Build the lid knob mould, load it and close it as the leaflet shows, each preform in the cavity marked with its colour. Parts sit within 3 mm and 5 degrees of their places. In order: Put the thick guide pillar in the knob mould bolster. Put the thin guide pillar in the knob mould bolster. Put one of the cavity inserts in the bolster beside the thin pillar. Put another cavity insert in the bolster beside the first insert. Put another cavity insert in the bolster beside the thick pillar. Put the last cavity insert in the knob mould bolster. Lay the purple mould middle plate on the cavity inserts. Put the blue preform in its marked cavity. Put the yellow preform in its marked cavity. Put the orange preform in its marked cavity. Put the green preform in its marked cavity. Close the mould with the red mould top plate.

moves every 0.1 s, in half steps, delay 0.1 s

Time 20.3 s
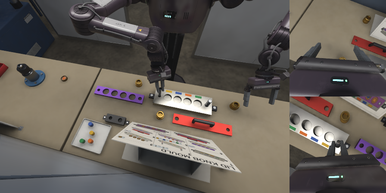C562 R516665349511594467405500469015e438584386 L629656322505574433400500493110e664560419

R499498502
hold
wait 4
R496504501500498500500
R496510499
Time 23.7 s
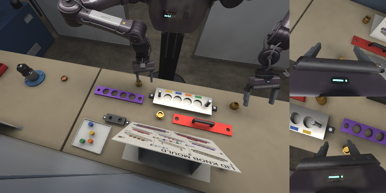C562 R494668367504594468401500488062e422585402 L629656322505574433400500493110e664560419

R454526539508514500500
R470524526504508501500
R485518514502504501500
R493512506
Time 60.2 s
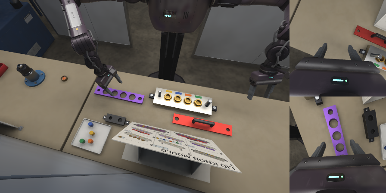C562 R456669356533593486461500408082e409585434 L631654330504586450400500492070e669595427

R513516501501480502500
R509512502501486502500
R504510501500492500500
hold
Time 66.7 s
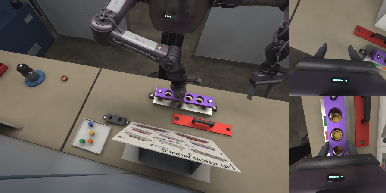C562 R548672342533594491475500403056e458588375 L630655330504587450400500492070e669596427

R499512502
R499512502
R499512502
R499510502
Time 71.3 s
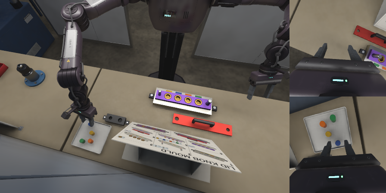C562 R420675309486594470409500542043e423591402 L630654330504586450400500492070e669595427

hold
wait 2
R501512504499500498500
R503524503499502498500
R501526502
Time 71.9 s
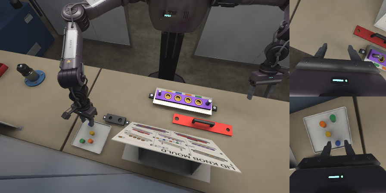C562 R420678309486594470409500542043e423592401 L630654330504586450400500492070e669595427

R501520502500500500472
R501512504
R501504502
hold
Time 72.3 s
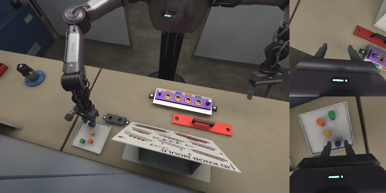C562 R421682309486594470409500542043e424594401 L630655330504587450400500492070e669595427

hold
hold
hold
hold
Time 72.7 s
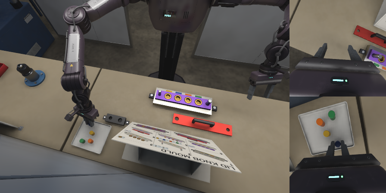C562 R421682309486594470409500542019e424594401 L630654330504586450400500492070e669595427

R501498502500500500494
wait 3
R501486504
R505472505500498500500e498482501
R528456511500492500500
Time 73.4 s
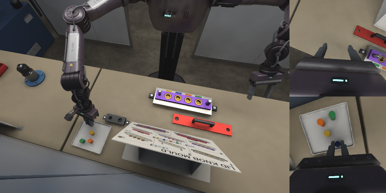C562 R421680309486594470409500542019e424593401 L630655330504587450400500492070e669595427

R554446517500486500500
R578452523500482500500
R594464529500478500500
R601474530498476501500
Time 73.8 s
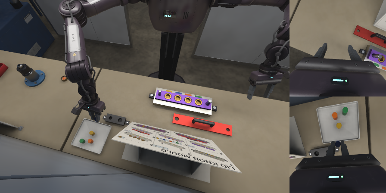C562 R435670313490594468405500531019e421588404 L630654330504586450400500492070e669596427

R605482529498476501500
R603488531500478500500
R605490531499476498500
R605492531499476498500e513494478
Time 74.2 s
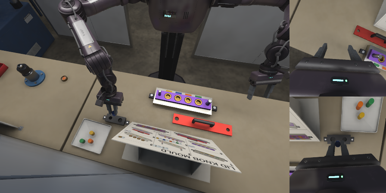C562 R458666319495594466401500514019e421587404 L630654330504587450400500492070e669595427

R606494532500476500500
R606496532500476500500
R603500531500478500500
R603500531500478500500
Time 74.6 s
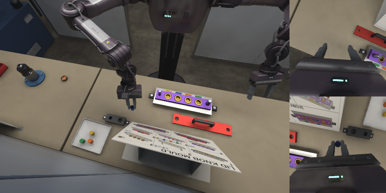C562 R482665326502594465400500495019e425587399 L630655330504587450400500492070e669596427

R604498533501476498500
R604498533501476498500
R604500533500476500500e552498455
R606502532500476500500e558498454
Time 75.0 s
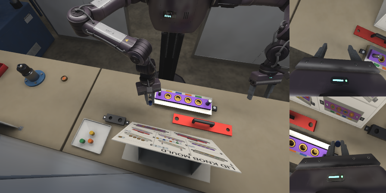C562 R505665332508594467403501477019e433588390 L630655330504586450400500492070e669596427

R603502531502478499500e563500455
R599502532502478499500
R592502530500478500500
R577504525500482500500
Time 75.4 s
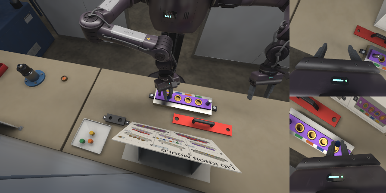C562 R529666339514594470408500460019e447588380 L631655330504587450400500492070e669596427

R561506521499486498500
R539508515499492498500
R519508510500496500500
R508504506
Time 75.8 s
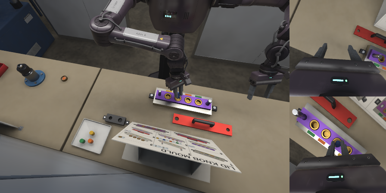C562 R541668343516594471412500452019e457589376 L630655330504586450400500492070e669596426

R501500502500498500500
R498498501
hold
R499498502
R499504502
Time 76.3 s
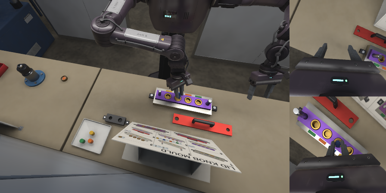C562 R541668343517594471413500451019e458590375 L630655330504586450400500492070e669596426

R497512503
R497516503
R499514502498502501500
R499516502
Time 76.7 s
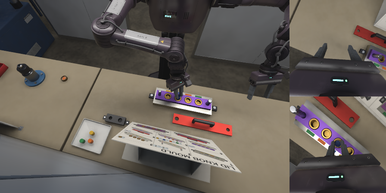C562 R541671343516594471413500451019e458591375 L630655330504587450400500492070e669596426

R499516502
R499512502
R499508502
R499504502
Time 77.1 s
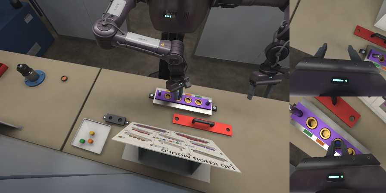C562 R541674343516594470412500452019e459593375 L630655330504587450400500492070e669596426

hold
hold
R499498502500500500512
hold
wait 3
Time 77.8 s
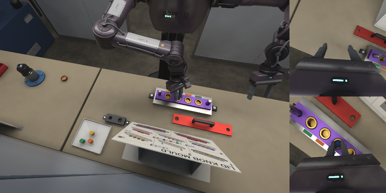C562 R541675343516594471412500452020e459593375 L630655330504587450400500492070e669596426

hold
R499496502
R497486503
R492476500
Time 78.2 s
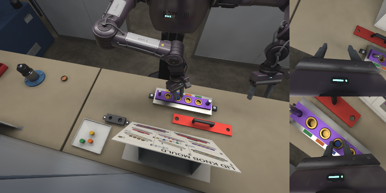C562 R541674343516594471412500452031e459593375 L630655330504587450400500492070e669596426

R464470489499508498500
R434470476499516498512
R411478469499518498500
R400484464498520499500
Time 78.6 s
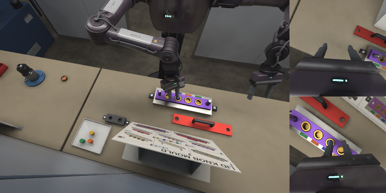C562 R531668339514594469409500459031e453590378 L631655330504586450400500492070e669596426

R397490461496522499500
R397492461496522501500
R397494463498522501500e449490534
R397496463498522499500
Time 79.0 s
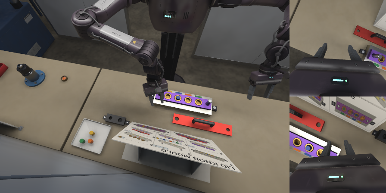C562 R508666330509593465403500474043e438589386 L630654330504586450400500492070e669596427

R397498461496522499500
R395498461498522501500
R397498463498522501500
R397498463498524501500
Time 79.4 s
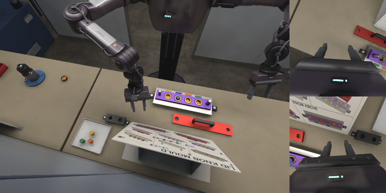C562 R482666319503592462400500493043e428588396 L630654330504586450400500492070e669596427

R395500463500522500500
R397500463502522499500
R398502465502522499500e497492503
R398504465502522499500
